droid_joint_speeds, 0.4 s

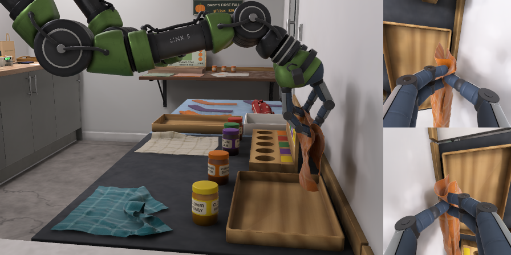R joints -15 33 70 -17 -50 -160, 768 -66 213, 26 0 -97, -97 0 -26, 0, tips 0 -5 142, 12 6 145, -12 6 145. L joints -10 31 74 -10 -50 -168, 769 128 216, 27 0 -96, 96 0 27, 0, tips 0 5 142, 12 -7 145, -12 -7 145. Torso joints 722. Base. Camera 675 -931 399, -16 96 -21, 99 16 0

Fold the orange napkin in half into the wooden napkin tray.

[0.01, -0.12, -0.24, -0.20, 0.49, 0.23, 1.00, 0.000, 0.000, 0.000, 0.000, 0.000, 0.000, 0.000, 0.000, 0.000, -0.03, -0.12, -0.25, -0.18, 0.51, 0.20, 1.00, 0.000, 0.000, 0.000, 0.000, 0.000, 0.000, 0.000, 0.000, 0.000, 0.000, 0.000, 0.000, 0.000]
